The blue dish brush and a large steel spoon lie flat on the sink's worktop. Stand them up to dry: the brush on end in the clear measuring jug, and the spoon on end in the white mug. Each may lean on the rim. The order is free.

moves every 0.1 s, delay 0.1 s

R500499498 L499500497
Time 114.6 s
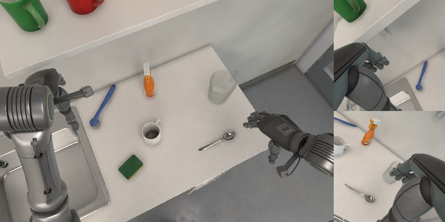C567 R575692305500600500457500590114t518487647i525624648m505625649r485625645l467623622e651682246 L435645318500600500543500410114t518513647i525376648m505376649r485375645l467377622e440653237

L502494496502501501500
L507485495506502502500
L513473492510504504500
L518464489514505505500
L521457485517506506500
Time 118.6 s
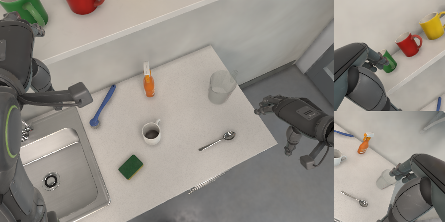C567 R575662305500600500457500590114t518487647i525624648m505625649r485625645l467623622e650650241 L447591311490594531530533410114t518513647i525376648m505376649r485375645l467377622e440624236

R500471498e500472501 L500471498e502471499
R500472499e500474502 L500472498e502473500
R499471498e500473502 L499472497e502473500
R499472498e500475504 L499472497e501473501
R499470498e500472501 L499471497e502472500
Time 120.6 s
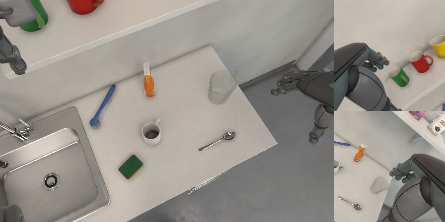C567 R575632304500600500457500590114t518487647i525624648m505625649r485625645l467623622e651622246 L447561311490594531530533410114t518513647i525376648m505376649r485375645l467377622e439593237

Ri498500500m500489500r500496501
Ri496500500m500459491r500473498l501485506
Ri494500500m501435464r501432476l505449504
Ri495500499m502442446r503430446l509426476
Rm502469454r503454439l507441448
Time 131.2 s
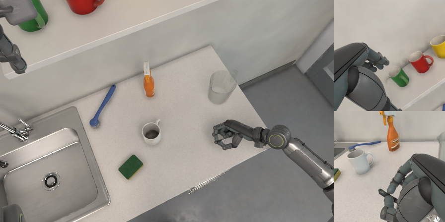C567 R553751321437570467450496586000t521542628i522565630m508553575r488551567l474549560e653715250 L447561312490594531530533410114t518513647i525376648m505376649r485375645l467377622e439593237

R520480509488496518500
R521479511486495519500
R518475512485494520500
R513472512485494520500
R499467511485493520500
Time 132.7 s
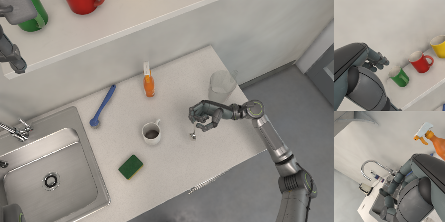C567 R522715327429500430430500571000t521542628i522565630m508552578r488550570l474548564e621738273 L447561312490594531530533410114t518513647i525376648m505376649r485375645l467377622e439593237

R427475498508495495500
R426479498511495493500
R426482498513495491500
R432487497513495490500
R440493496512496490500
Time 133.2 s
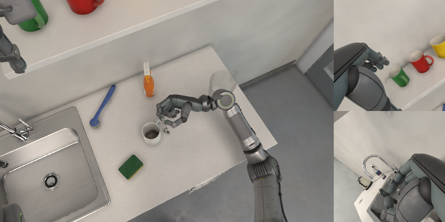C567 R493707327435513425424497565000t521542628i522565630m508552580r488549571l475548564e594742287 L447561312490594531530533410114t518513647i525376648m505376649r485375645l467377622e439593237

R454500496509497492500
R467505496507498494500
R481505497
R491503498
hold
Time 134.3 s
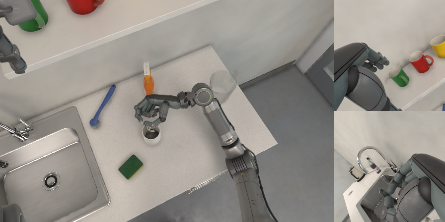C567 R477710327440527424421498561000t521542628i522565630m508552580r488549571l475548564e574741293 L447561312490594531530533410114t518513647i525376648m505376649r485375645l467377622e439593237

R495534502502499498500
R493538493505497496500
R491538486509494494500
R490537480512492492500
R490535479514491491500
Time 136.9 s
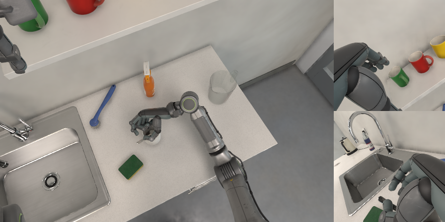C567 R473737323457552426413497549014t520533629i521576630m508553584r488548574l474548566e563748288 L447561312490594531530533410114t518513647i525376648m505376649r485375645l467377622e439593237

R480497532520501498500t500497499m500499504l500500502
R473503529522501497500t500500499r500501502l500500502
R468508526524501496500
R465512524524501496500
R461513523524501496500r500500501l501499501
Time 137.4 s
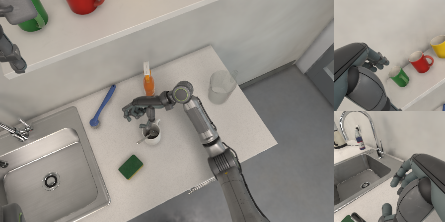C567 R466738337458570443413487547022t520527628i520584630m508552588r488548578l474548569e555741294 L447561312490594531530533410114t518513647i525376648m505376649r485375645l467377622e439593237

R459515524524501495500
R456515525525501495500
R454515527525500495500l501499501
R453514529525500496500
R454513531525501496500
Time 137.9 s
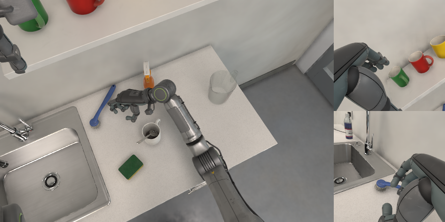C567 R450745349463587468412478542022t520527628i520584630m508552588r488548579l475547570e539737295 L447561312490594531530533410114t518513647i525376648m505376649r485375645l467377622e439593237

R456513533525501497500
R460512534525501497500
R464511534525500497500
R470510534525500497500
R474510532524500497500
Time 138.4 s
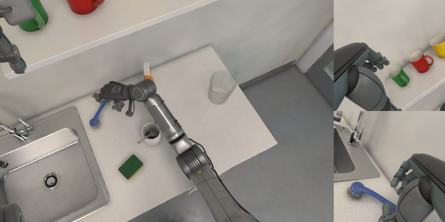C567 R433750365468595498411470533022t520527628i520584630m508552588r488548579l475546571e524729295 L447561312490594531530533410114t518513647i525376648m505376649r485375645l467377622e439593237

R480510529523500497500
R484510524520500497500
R489511517516500497500
R493510511512500498500
R497508506508500498500
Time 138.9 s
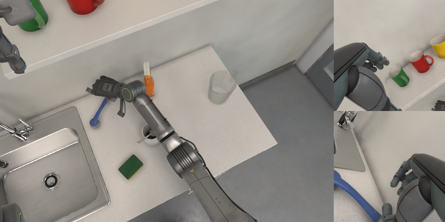C567 R425755378472593525409466523022t520527628i520584630m508552588r488548579l475546571e516723295 L447561312490594531530533410114t518513647i525376648m505376649r485375645l467377622e439593237

hold
hold
hold
hold
hold
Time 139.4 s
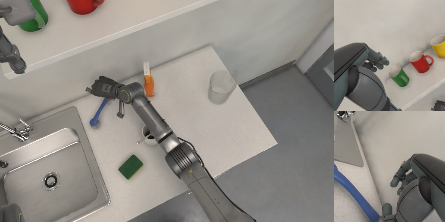C567 R424757380473591531408466521022t520527628i520584630m508552588r488548579l475546571e515723295 L447561311490594531530533410114t518513647i525376648m505376649r485375645l467377622e439593237

hold
hold
R501498497
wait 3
R500510498
R500521498
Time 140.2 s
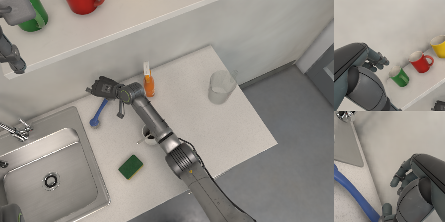C567 R425757380473591531408466521022t520527628i520584630m508552588r488548579l475546571e515723295 L447561311490594531530533410114t518513647i525376648m505376649r485375645l467377622e439593237

R500531498
R501535497500501501500
R501533497
R501528497
R501519498
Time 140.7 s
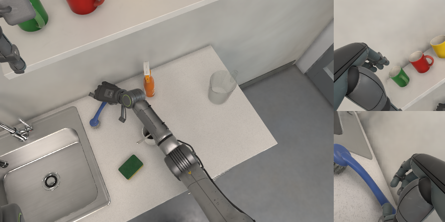C567 R424770380473591531409466522022t520527628i520584630m508552588r488548579l475546571e515724294 L447561312490594531530533410114t518513647i525376648m505376649r485375645l467377622e439593237

R501512498
R504506498499503499500
R507502498497506498500
R514503498494511497500
R519503498491515496500t501499500
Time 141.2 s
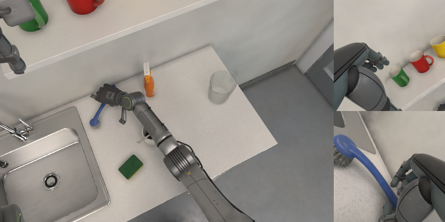C567 R425774380475592530409467526021t519529628i520584630m508552588r488548579l475546571e514724293 L447561311490594531530533410114t518513647i525376648m505376649r485375645l467377622e439593237

R523502498489519496500
R525501498488521497500
R526501498488521497500t501498501
R525500497488521498500
R522500496489518498500
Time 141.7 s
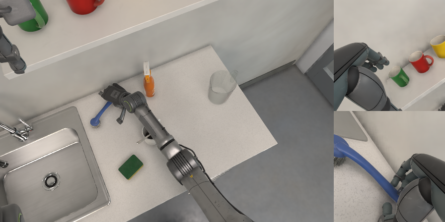C567 R435776380486597520418477553022t520528628i520584630m508552588r488548579l475546571e517730290 L447561312490594531530533410114t518513647i525376648m505376649r485375645l467377622e439593237

R519499496490515499500
R514499496493512499500t500499500
R511499496495509500500
R506499497t499500500
hold
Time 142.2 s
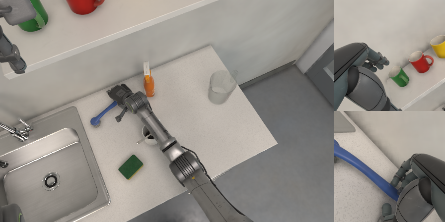C567 R442776378490599511430485569023t520527628i520584630m508552588r488548579l475546571e519733289 L447561312490594531530533410114t518513647i525376648m505376649r485375645l467377622e439593237

hold
Rt500501500
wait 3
R500497498t500503500i500497500
Rt500505500i500495500
hold
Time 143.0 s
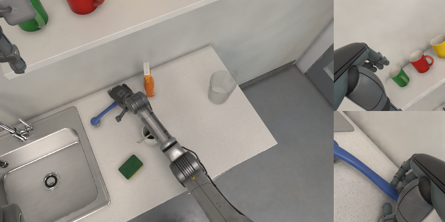C567 R442776378490599510430485570020t520529628i520583630m508552588r488548579l475546571e519734289 L447561312490594531530533410114t518513647i525376648m505376649r485375645l467377622e439593237

Rt501503500i501495500
Ri501495500
Rt501501500i501495500
Rt500502500i500495500
Rt500503500i500495500
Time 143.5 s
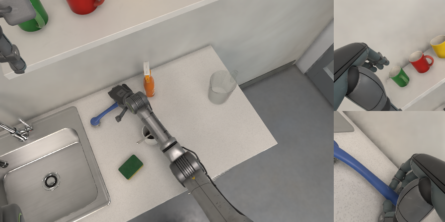C567 R442776378490599510430485570012t521533628i521575630m508552588r488548579l475546571e519734289 L447561312490594531530533410114t518513647i525376648m505376649r485375645l467377622e439593237

Rt500502500i500499500
Rt500505497i501495497m500500498r500500498l500500499
Rt501511494i502489493m500500496r500500496l500500497
Rt501516492i503484491l501500497
Rm500500496r500500496l501501497
Rt502515494i503484493m500500496r500500497l501501497
Ri503485493m500500496r500500497l501501497
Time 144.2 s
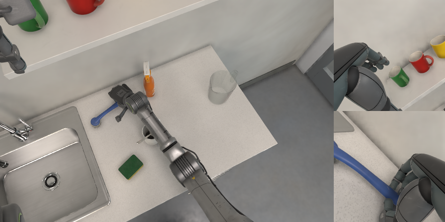C567 R442776378490599510430486570008t521536627i521572628m508552584r488548575l475547567e519734289 L447561312490594531530533410114t518513647i525376648m505376649r485375645l467377622e439593237

Rm500500496r500500497l500501497
R500497499500500499500t502516493m500500496r500501497l500500497
R500494499501499498500
R499490500503497497500m500500497r500501497l500501498
R498485501505495495500
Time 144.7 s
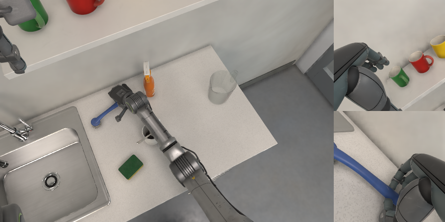C567 R442776378491599510430486570008t521536628i522572629m508552578r488548570l475548563e519733289 L447561312490594531530533410114t518513647i525376648m505376649r485375645l467377622e439593237

R497480502508492493500m500501498r500501497
R495475504511489491500l500501499
R494473505513487489500
R492472506514485489500m500501499r499502499
R491472505515484490500
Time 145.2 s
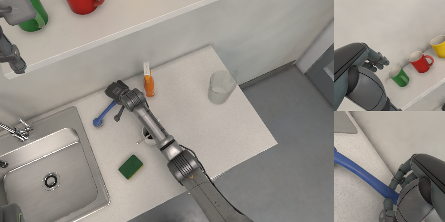C567 R441768380499598521421486560008t521537628i522572629m508553575r489549567l474549561e517731290 L447561312490594531530533410114t518513647i525376648m505376649r485375645l467377622e439593237

R491473504516483491500
R492474503516483492500
R492474502516482493500
R493474500516482494500
R494472498516482494500
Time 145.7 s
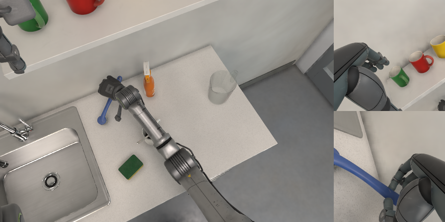C567 R438758384504591542408487537008t521537627i522572629m508554575r488551567l474550561e515728291 L447561312490594531530533410114t518513647i525376648m505376649r485375645l467377622e439593237

R497466496516483495500
R502455493516483496500
R509445490516485497500
R517439486515487497500
R527439483515490498500
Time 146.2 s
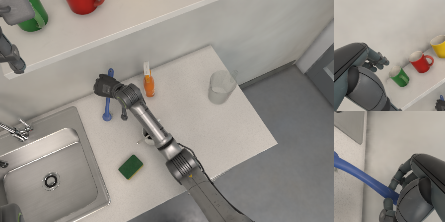C567 R437742383497578562401488510008t521537627i522572629m508554575r488551567l474550561e517730291 L447561312490594531530533410114t518513647i525376648m505376649r485375645l467377622e439593237

R536442482516491498500
R545448482517492498500
R553455484517493497500
R559461488518494497500
R563465491518495497500
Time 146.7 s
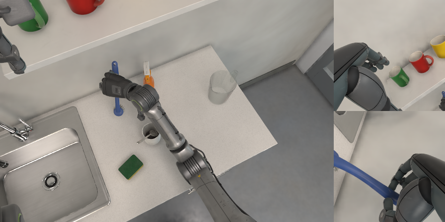C567 R451719378490562578401490494008t521537627i522572629m508554575r488551567l474550561e527736291 L447561311490594531530533410114t518513647i525376648m505376649r485375645l467377622e439593237

R565470494518496497500
R566472497518496496500
R567475500517496496500
R568477503516497496500
R569479506514497496500
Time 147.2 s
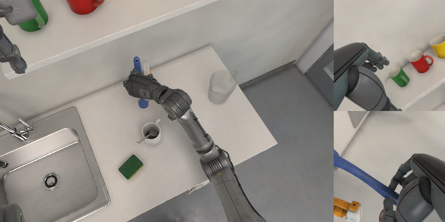C567 R476706376486541590401497486008t521537627i522572629m508554575r488551567l474550561e552740294 L447561312490594531530533410114t518513647i525376648m505376649r485375645l467377622e439593237

R569481509512498496500
R569482512511499496500
R568483515509500496500
R568484517507500496500
R568485518505501497500
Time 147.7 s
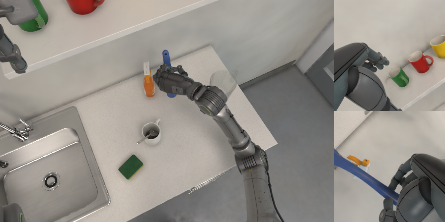C567 R504698381485526596402506483008t521537627i522572629m508554575r488551567l474550561e585735296 L447561312490594531530533410114t518513647i525376648m505376649r485375645l467377622e439593237

R567485519503502498500
R567486519502503498500
R567486518501504498500
R568487518501505498500
R564489516501505499500
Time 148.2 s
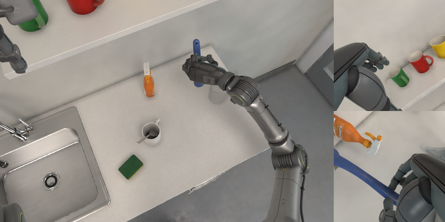C567 R532693389488522597401510486008t521537627i522572629m508554575r488551567l474550561e614719293 L447561312490594531530533410114t518513647i525376648m505376649r485375645l467377622e439593237

R558491514500505499500
R548496510500504499500
R537499507500503499500
R526502504500503499500
R514501501500502499500
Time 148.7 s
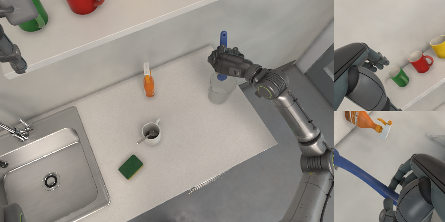C567 R555691395494522597401511491008t521537627i522572629m508554575r488551567l474550561e631706286 L447561312490594531530533410114t518513647i525376648m505376649r485375645l467377622e439593237

hold
hold
hold
hold
R500508497
R500518496
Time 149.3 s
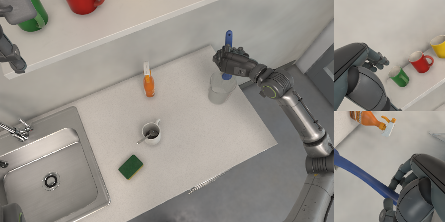C567 R558691395496522597401512493008t521537627i522572629m508554575r488551567l474550561e633705285 L447561312490594531530533410114t518513647i525376648m505376649r485375645l467377622e439593237

R501531496
R501539496500500499500
R499543499499500498500
R496545501497501496500
R491545504495502493500
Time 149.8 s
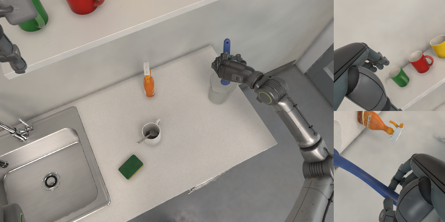C567 R559703395496523597401513493008t521537627i522572629m508554575r488551567l474550561e633712282 L447561312490594531530533410114t518513647i525376648m505376649r485375645l467377622e439593237

R488544506493503491500
R487543508493503490500
R487542508492504489500
R490538506493503491500
R492532504495502493500
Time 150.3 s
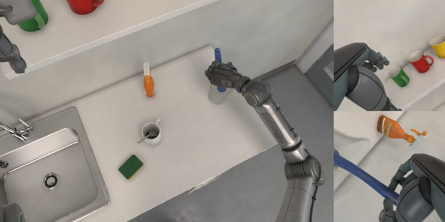C567 R555722398503531595403523495008t521537627i522572629m508554575r488551567l474550561e622725284 L447561312490594531530533410114t518513647i525376648m505376649r485375645l467377622e439593237

R495524502497501496500
R497518500498501497500
R499512499
R499508499
Rt502514494i502485492
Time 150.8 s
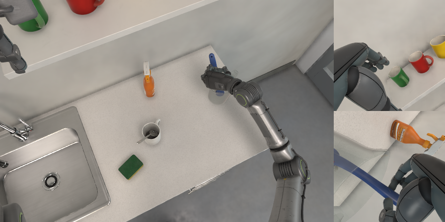C567 R554733400507535594405530496008t521537627i522572629m508554575r488551567l474550561e615730285 L447561312490594531530533410114t518513647i525376648m505376649r485375645l467377622e439593237

hold
R500499498
hold
hold
hold
Rt501508497i502492496
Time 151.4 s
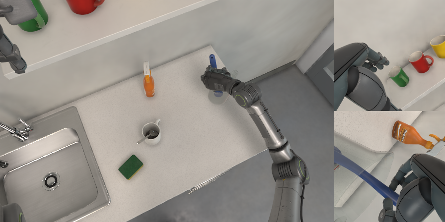C567 R554735400507535593405530496008t522537627i521572629m508554575r488551567l474550561e614731284 L447561312490594531530533410114t518513647i525376648m505376649r485375645l467377622e439593237

Rt500499500i500499500
Ri500501500
hold
Rt500499499i500500499
Ri500500499
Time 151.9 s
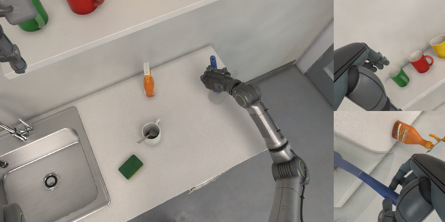C567 R554735400507535593405530496010t522535628i521574629m508554575r488551567l474550561e614731284 L447561312490594531530533410114t518513647i525376648m505376649r485375645l467377622e439593237

Rt499494502i499505500m500500501r500500501
Rt498493501i499508500m500499506r500498505l500500503
Ri499508500m500498509l500498504
Rt499499499i500503500m500498509r500498508l501497507
R499496494t500502500m500500507l501499504
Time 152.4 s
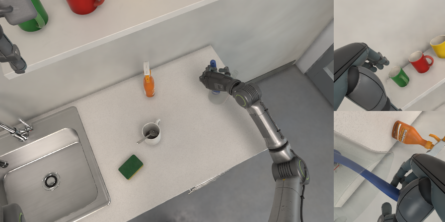C567 R554735400507535593405530496021t520528628i520582629m508552582r488549571l474548564e614731284 L447561312490594531530533410114t518513647i525376648m505376649r485375645l467377622e439593237

R499491488m500500505r500499505l500501504
R500485477t500502500l500500502
R500478466r500500502l501499503
R500474455r500500502
R502472445
